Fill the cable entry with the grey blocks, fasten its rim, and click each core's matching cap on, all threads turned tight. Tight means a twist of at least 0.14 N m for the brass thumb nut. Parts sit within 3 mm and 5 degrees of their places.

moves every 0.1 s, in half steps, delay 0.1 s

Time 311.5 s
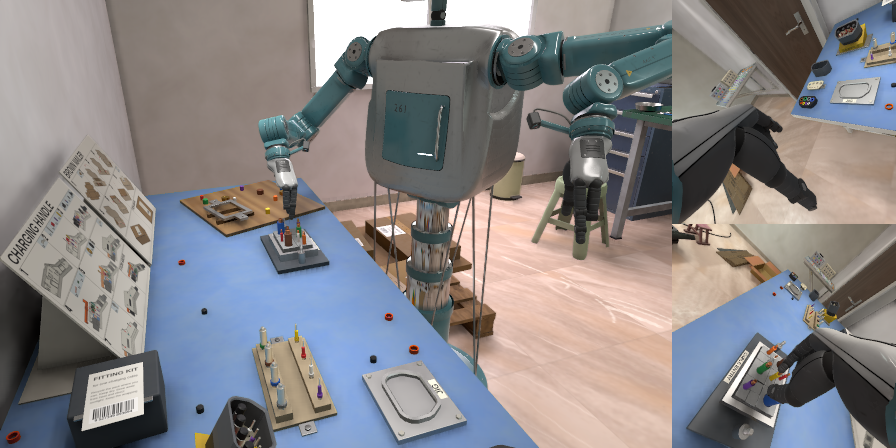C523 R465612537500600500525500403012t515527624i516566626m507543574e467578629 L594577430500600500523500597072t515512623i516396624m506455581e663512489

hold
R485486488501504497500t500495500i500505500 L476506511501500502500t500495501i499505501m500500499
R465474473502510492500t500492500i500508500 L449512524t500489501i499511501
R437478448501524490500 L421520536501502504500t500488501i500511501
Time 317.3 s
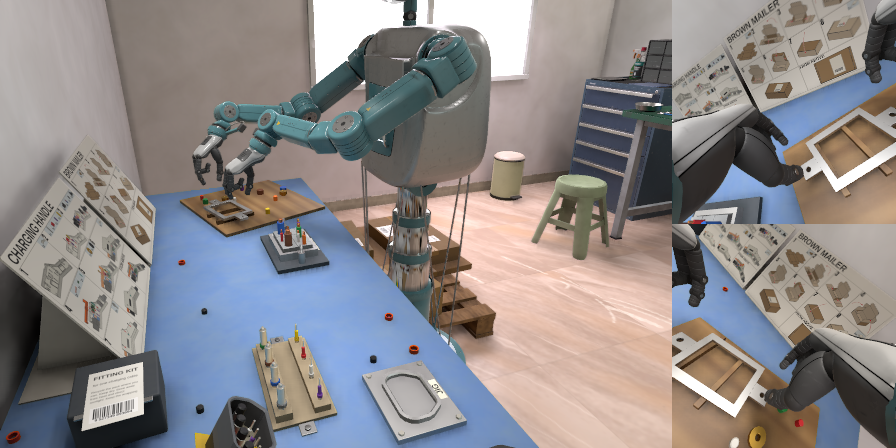C523 R395613609511598487424500434024t515520624i516574626m507544574e468569669 L424613575489598513575500566024t515480625i515427625m506456574e505564538

R501562504 L499564503
R501560502 L499560503e502508518
R501548502 L501546502e497498509
R501532502 L500530500e496496505
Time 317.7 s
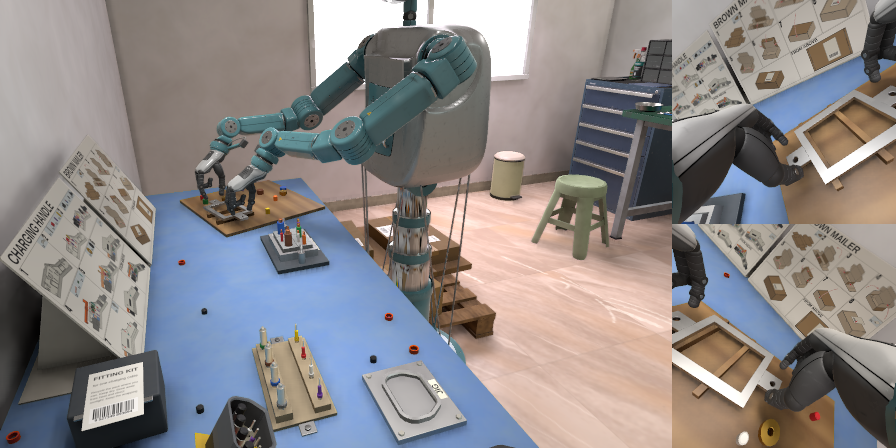C523 R395626610511598486424500435024t515520624i516574626m507544574e469571666 L424626576489599513576500565024t515480625i515427625m506456574e506567542

R500516500 L500516500
hold
hold
hold
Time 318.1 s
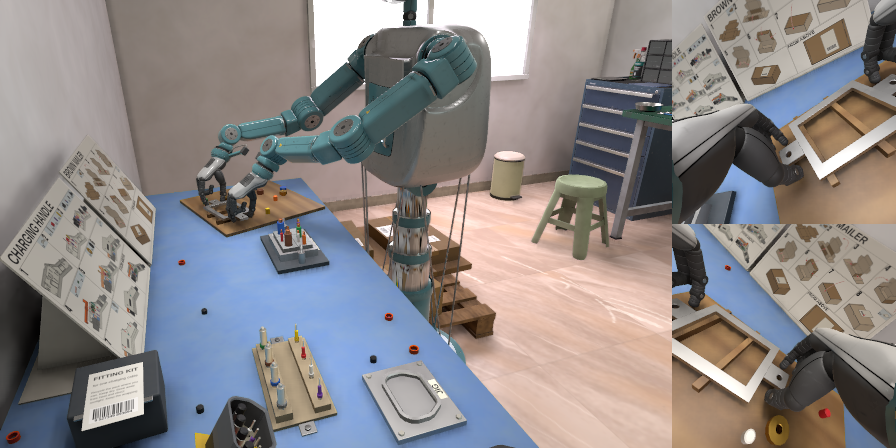C523 R395630610511598486424500435024t515520624i516574626m507544574e469572665 L424630576489598513576500565024t515480625i515427625m506456574e506567542

hold
hold
hold
L499500498
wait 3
Rt500506500i499494500 Lt500493500i500505500
hold
Rt500506500i500494500 Li500505500
Rt500505500i500493500 Lt500495500i500505500
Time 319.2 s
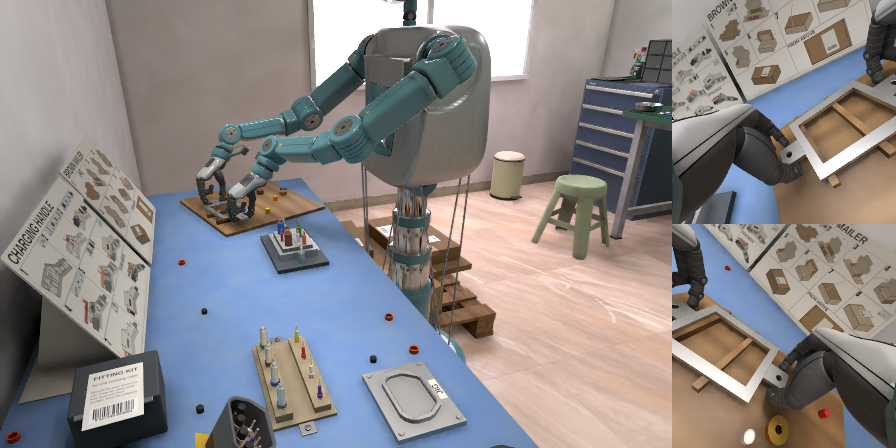C523 R395630610511598486424500435018t515523624i515570626m507544574e469571665 L424630576489598513576500565018t515476625i515430626m506456574e506567542

Rt500504500i500494500 Lt500501500i500505500
Rt500504500i500493500 Lt500501500i500506500
Rt500505499i501494498m500500499 Lt500497499i500503499
Rt501511497i502489496m500500497 Lt501490498i501508498m500500498
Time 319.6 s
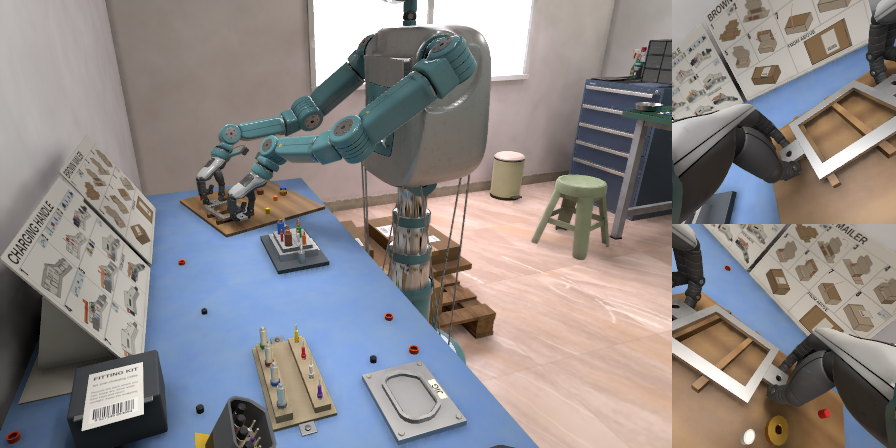C523 R395630610511598486424500435013t515526625i515565626m507544574e469571665 L424630576489598513576500565014t515475625i515434626m506456574e506567542

Rt502517495i503484494 Lt501484496i502512496m500500497
Rm500500497 Lt501483495i502515495
Rt501517495i502484495m500500497 Lm500500497
Rm500500497 Li502515495m500500497
Rm500500497 Lt502484496m500500497e495492496
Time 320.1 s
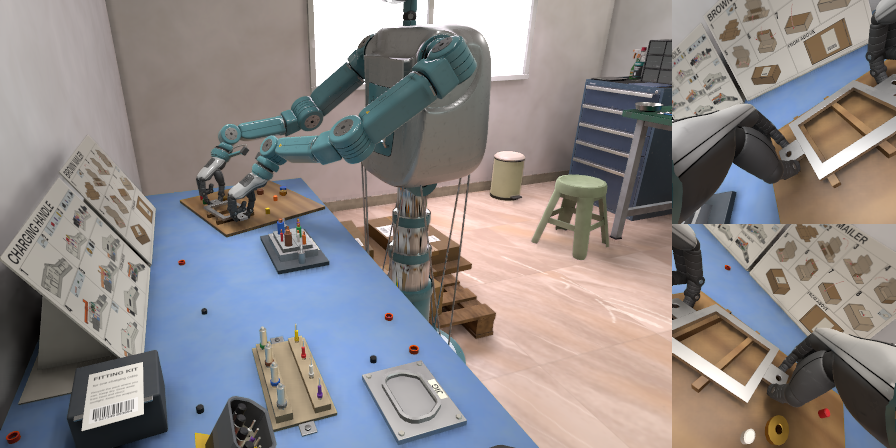C523 R395630610511598487424500435011t515528624i515564625m507544570e469572665 L424630576489598513576500565011t515472624i515436625m506456571e506567542

Lm500500497
Rm500500497
Lm500500497e496494498
hold
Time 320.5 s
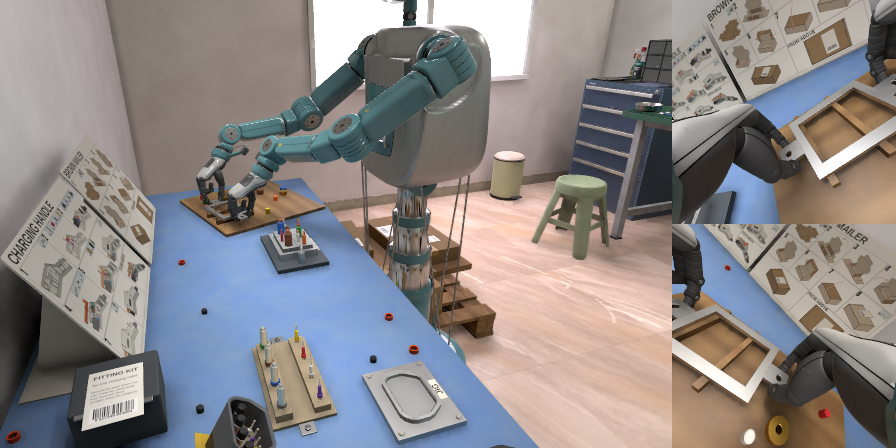C523 R395630610511598486424500435011t515528624i515564625m507544567e469572665 L424630576489598513576500565011t515472624i515436625m506456567e505566542

Rm500500497 Lm500500497
hold
R500488500 L502488499m500500497
R500470500m500501499 L502470499
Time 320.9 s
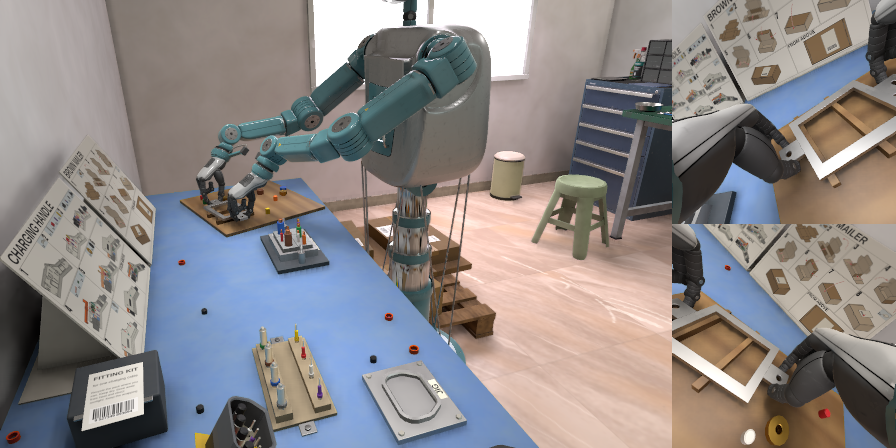C523 R395630610511598487424500435011t515528624i515564625m507544564e469572665 L424630576489598513576500565011t515472624i515436625m507456564e505565542

R505444504500508500500 L495444496500508500500
R515420512500522500500 L487422492500520500500
R534420525500534500500 L488420493500532500500e492462448
R557438539500540500500 L501436504500540500500e497466449
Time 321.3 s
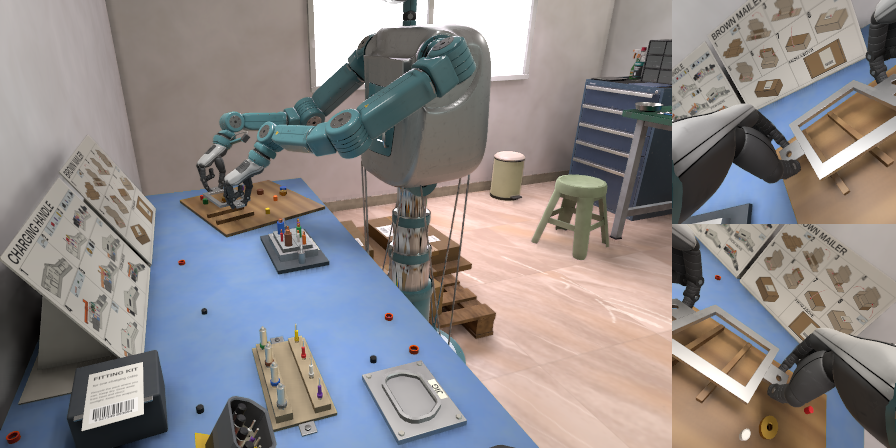C523 R397617612510598486418500443012t515528624i515564625m507545563e471573671 L422617574490598514582500557011t515472624i515436625m507456563e504562536

R573460548500544500500 L511460517500544500500
R582480551499544498500 L517482525500546500500
R587494550499544498500 L517496529500546500500
R591500550502546499500 L518498534502544499500
